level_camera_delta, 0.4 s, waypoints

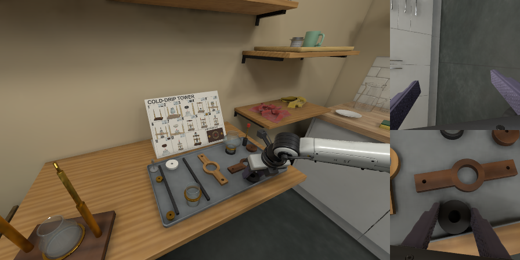R 241 474 450, -5 89 44, 99 -1 12, 56. L 186 779 -434, 85 50 17, -41 82 -40, 128. Base. Head -24 30. Camera 1381, 0 50 87, 100 0 0

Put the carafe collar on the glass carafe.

R472443498501500500490 B500500500 E501500
